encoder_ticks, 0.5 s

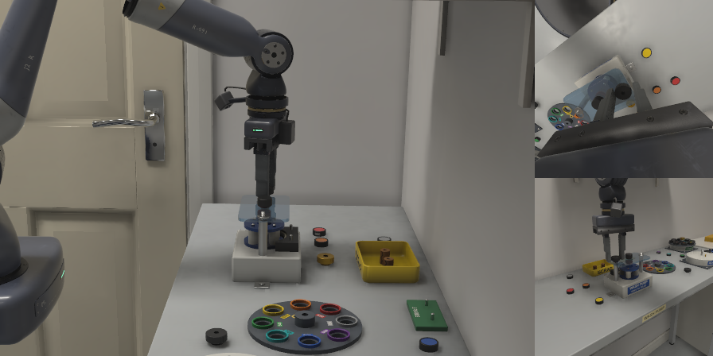R joints -14 33 80 0 67 -151, 518 114 975, -1 0 -100, 26 97 -1, 33. Torso joints 483. Camera 499 -1178 1340, 2 96 -26, 100 -1 1
1888,2429,2955,2046,2812,332,33,483

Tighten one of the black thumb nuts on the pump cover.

1890,2430,2955,2050,2814,830,18,483
